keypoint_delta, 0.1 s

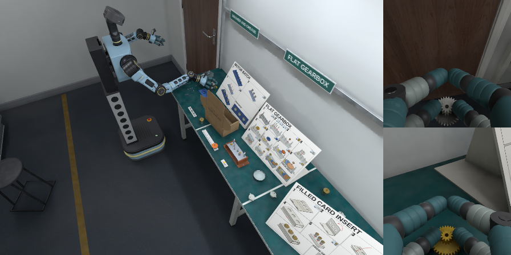R 144 1227 1495, 93 32 -17, -18 0 -98, 0, tips 19 -8 131, 19 7 131, -19 13 131, -19 -14 131. L -319 1102 1989, 83 51 22, 25 0 -97, 0, tips 19 7 131, 19 -7 131, -19 -14 131, -19 13 131. Base. Camera 1259, -3 76 64, 100 4 0

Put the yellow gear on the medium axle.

R500497500501501505500501496t500500500i500500499m500497499r500503499 L500500500500500500500500500t500499500i500503500m500502499r500497500 B500500500
